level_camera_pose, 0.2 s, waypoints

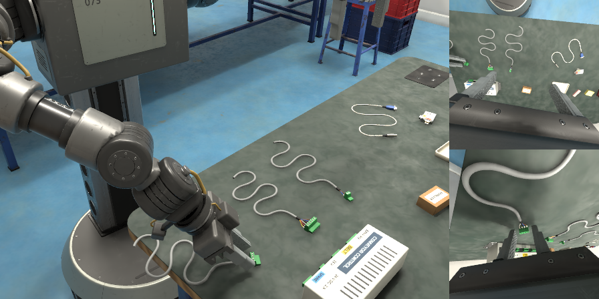R 40 586 500, 61 79 8, -12 0 99, 32. L 256 282 796, 0 100 0, 82 0 58, 110. Camera 611, 0 58 81, 100 -1 0
R510647375561579508488500599032 L564570449500600500582500558110

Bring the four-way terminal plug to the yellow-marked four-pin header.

R511648375561579507488500599032
